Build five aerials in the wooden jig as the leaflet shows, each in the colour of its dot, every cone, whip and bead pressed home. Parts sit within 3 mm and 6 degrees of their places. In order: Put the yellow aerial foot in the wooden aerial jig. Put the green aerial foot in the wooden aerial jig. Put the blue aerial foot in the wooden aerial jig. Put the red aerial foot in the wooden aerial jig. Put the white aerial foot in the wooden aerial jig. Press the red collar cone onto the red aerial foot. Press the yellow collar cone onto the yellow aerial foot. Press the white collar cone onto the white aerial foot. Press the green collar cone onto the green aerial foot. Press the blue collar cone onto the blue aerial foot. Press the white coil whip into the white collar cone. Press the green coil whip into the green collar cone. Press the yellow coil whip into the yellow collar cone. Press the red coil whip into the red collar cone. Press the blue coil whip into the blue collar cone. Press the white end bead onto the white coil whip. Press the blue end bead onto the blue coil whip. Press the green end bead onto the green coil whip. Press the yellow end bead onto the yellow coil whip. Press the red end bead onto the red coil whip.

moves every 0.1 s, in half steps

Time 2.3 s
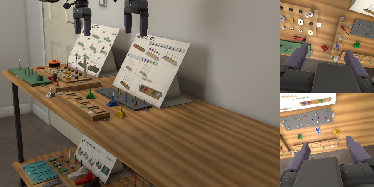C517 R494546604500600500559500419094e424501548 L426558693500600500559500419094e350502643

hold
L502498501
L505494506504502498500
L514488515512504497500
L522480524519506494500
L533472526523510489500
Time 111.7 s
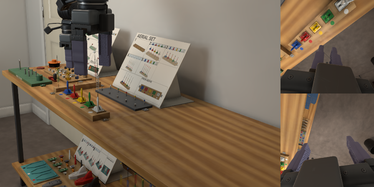C517 R475546446500600500461500408094e390501477 L432577592500600500476500403019e430472666

L427490576
L434490581
L440490585
L445490589
L453492595
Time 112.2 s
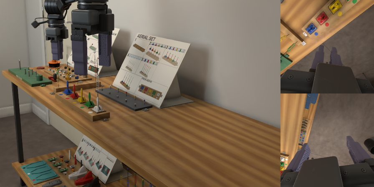C517 R475546446500600500461500408094e390501477 L412574616500600500476500403019e429454677

L459494597500500500500
L467496600
L473498602
L479502604
L487510597
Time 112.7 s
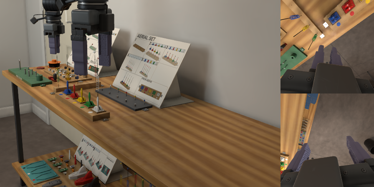C517 R475546446500600500461500408094e390501477 L403573644500600500476500403019e432441681

L492524569
L499540536
L501558513
L500570503
L500564500
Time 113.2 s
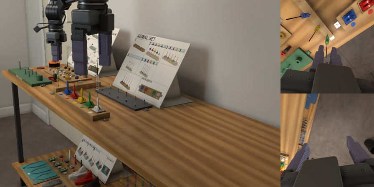C517 R475546446500600500461500408094e390501477 L402586655500600500476500403019e427448680

L498550499
L502528501
hold
hold
hold
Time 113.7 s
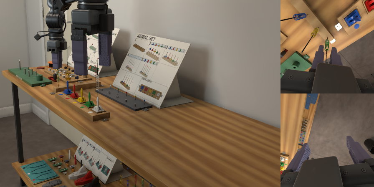C517 R475546446500600500461500408094e390501477 L402593654500600500476500403019e424454679

L498500499500500500481
hold
hold
hold
hold
hold
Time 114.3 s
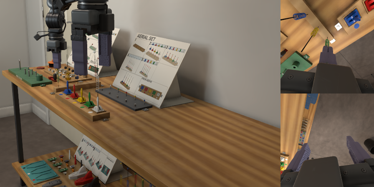C517 R475546446500600500461500408094e390501477 L402593654500600500476500403000e424454679

L500496500
L500472500
L507448498
L531446485
L558456465
